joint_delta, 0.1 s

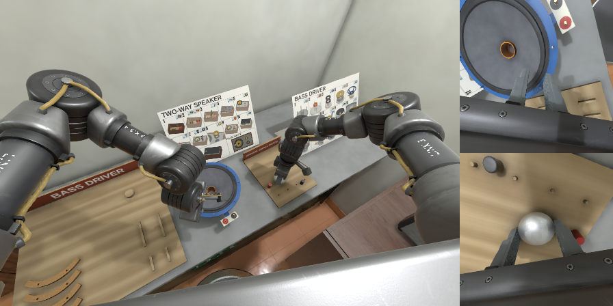R joints 76 31 -120 79 -52 -6 88, 520 -300 30, 0 0 -100, -78 62 0, 55. L joints 89 1 -119 123 -67 -32 99, 386 45 161, 26 -10 -96, -90 33 -28, 24. Torso joints 874. Base. Camera 124 -11 763, 61 -9 -79, -15 -99 0

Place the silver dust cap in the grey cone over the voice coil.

R510505504516489498508497 L512502506514494507513503 B500500500
